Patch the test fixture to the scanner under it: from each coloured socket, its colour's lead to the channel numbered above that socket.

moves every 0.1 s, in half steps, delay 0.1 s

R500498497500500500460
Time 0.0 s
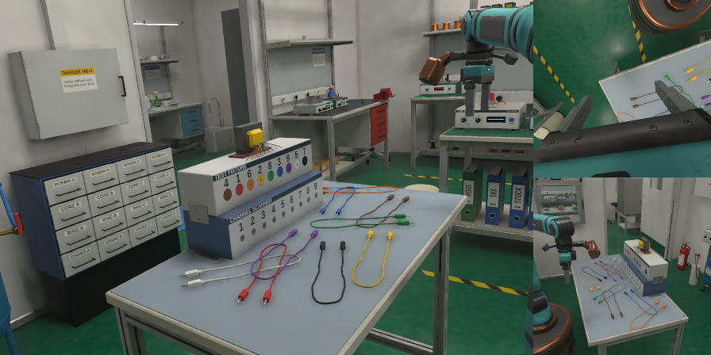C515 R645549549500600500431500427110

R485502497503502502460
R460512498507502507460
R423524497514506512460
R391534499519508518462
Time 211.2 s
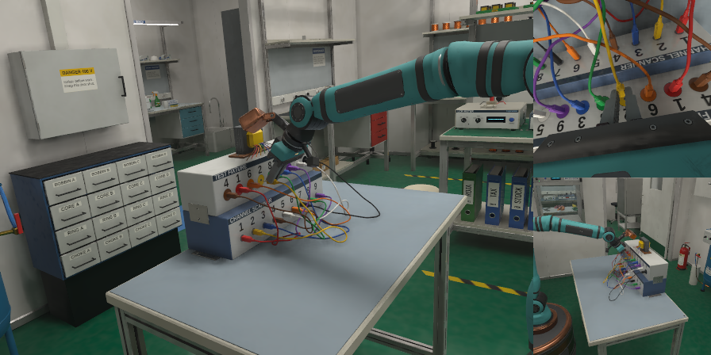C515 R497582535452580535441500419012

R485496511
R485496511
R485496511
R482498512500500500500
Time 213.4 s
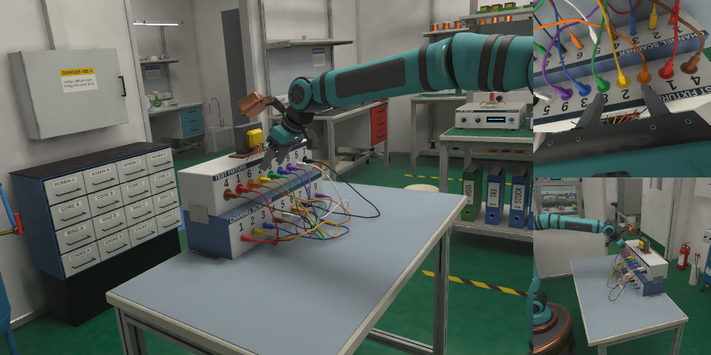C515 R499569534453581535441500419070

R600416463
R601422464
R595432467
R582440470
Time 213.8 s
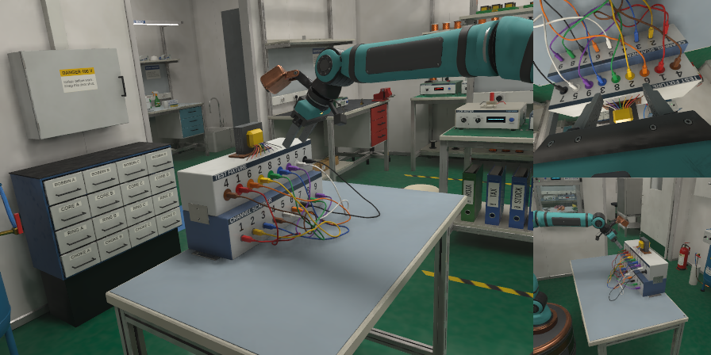C515 R516555528452581535441500419070

R563454476
R546466484498500499500
R527480490
hold
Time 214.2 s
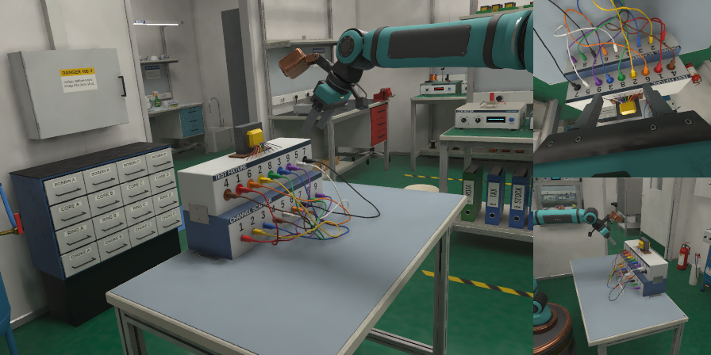C515 R527547524452581534441500419070

hold
hold
hold
hold
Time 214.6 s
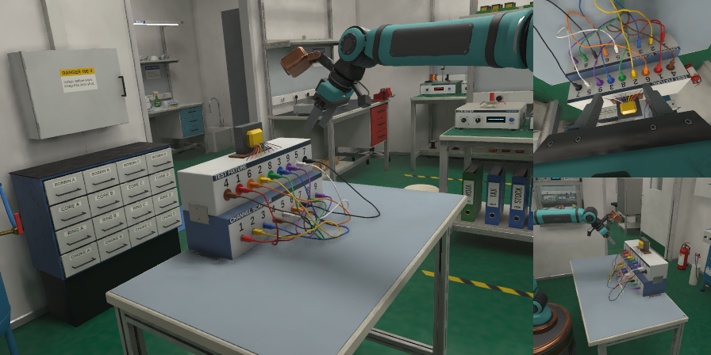C515 R528546524453581534441500419070

hold
hold
hold
hold
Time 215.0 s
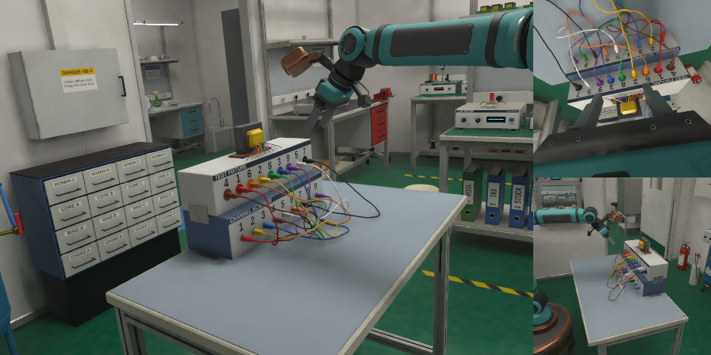C515 R528546524453581534441500419070

done
